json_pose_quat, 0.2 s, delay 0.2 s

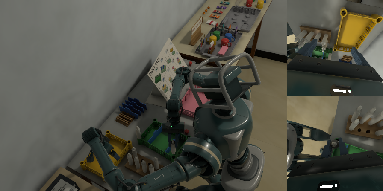R 229 103 154, -21 48 -85, 92 40 0, 23. L 478 316 197, -3 -26 -97, 100 -8 -1, 110. Base. Camera -150 789 1291, 43 -57 -70, -85 -52 -10
{"right": {"position": [0.229, 0.103, 0.154], "rotation": [0.226, -0.527, -0.806, -0.150], "gripper": 0.023}, "left": {"position": [0.478, 0.316, 0.197], "rotation": [0.086, 0.727, 0.674, -0.099], "gripper": 0.110}, "base": [0.000, 0.000, 0.000]}

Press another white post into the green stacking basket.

{"right": {"position": [0.223, 0.117, 0.145], "rotation": [0.230, -0.527, -0.804, -0.149], "gripper": 0.000}, "left": {"rotation": [0.086, 0.727, 0.674, -0.098]}}
